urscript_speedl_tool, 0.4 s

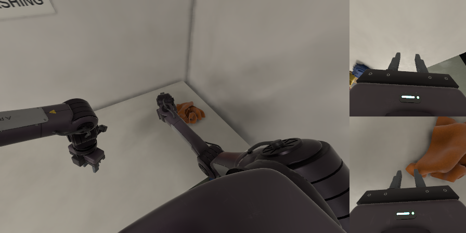R -37 659 532, 6 97 24, 94 -13 32, 33. L -339 541 189, -26 95 -18, 90 17 -39, 40. Base. Head -30 50. Camera 1513, 0 77 64, 100 0 0

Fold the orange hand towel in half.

speedl(in_tool([-0.011, -0.006, 0.060, -0.03, 0.00, 0.01]), a=5) # right
rq_move(178) # right
speedl(in_tool([0.000, 0.000, 0.000, 0.00, 0.00, 0.00]), a=5) # left
rq_move(162) # left
set_base([0.000, 0.000, 0.000])
set_head([0.00, 0.00])
